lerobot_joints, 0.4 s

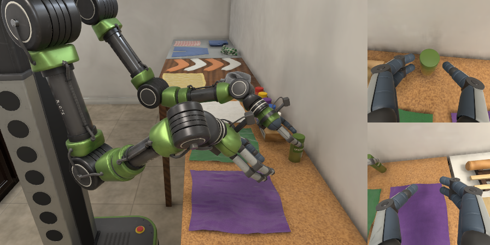R joints 30 5 125 57 -97 70, 569 -340 986, 77 -5 -64, -6 -100 0, 44, tips 0 -31 145, 12 30 147, -12 30 147. L joints -24 29 76 30 -51 84, 756 -88 909, 77 -5 -64, -6 -100 0, 56, tips 0 37 146, 12 -36 146, -12 -36 146. Torso joints 570. Base. Camera 378 -862 1369, 1 89 -45, 100 -3 -2
{"right_j1.pos": 29.8, "right_j2.pos": 4.8, "right_j3.pos": 124.7, "right_j4.pos": 57.3, "right_j5.pos": -97.0, "right_j6.pos": 69.7, "right_grip.pos": 35, "right_thumb_x.pos": 0.0, "right_thumb_y.pos": -30.9, "right_thumb_z.pos": 145.1, "right_index_x.pos": 11.5, "right_index_y.pos": 29.8, "right_index_z.pos": 146.7, "right_middle_x.pos": -11.5, "right_middle_y.pos": 29.8, "right_middle_z.pos": 146.6, "left_j1.pos": -24.1, "left_j2.pos": 28.9, "left_j3.pos": 75.9, "left_j4.pos": 30.4, "left_j5.pos": -51.2, "left_j6.pos": 83.9, "left_grip.pos": 44, "left_thumb_x.pos": 0.0, "left_thumb_y.pos": 37.1, "left_thumb_z.pos": 145.5, "left_index_x.pos": 11.5, "left_index_y.pos": -35.6, "left_index_z.pos": 146.4, "left_middle_x.pos": -11.5, "left_middle_y.pos": -35.8, "left_middle_z.pos": 146.5, "t1.pos": 570.3, "forward.pos": 0.0, "left.pos": 0.0, "turn_left.pos": 0.0}

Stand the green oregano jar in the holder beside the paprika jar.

{"right_j1.pos": 29.8, "right_j2.pos": 4.8, "right_j3.pos": 124.7, "right_j4.pos": 57.3, "right_j5.pos": -97.0, "right_j6.pos": 69.7, "right_grip.pos": 35, "right_thumb_x.pos": 0.0, "right_thumb_y.pos": -30.1, "right_thumb_z.pos": 145.1, "right_index_x.pos": 11.5, "right_index_y.pos": 30.0, "right_index_z.pos": 146.7, "right_middle_x.pos": -11.5, "right_middle_y.pos": 29.8, "right_middle_z.pos": 146.5, "left_j1.pos": -23.6, "left_j2.pos": 30.8, "left_j3.pos": 70.9, "left_j4.pos": 32.2, "left_j5.pos": -48.8, "left_j6.pos": 81.3, "left_grip.pos": 44, "left_thumb_x.pos": 0.0, "left_thumb_y.pos": 36.7, "left_thumb_z.pos": 145.5, "left_index_x.pos": 11.5, "left_index_y.pos": -35.7, "left_index_z.pos": 146.5, "left_middle_x.pos": -11.5, "left_middle_y.pos": -36.4, "left_middle_z.pos": 146.5, "t1.pos": 570.3, "forward.pos": 0.0, "left.pos": 0.0, "turn_left.pos": 0.0}
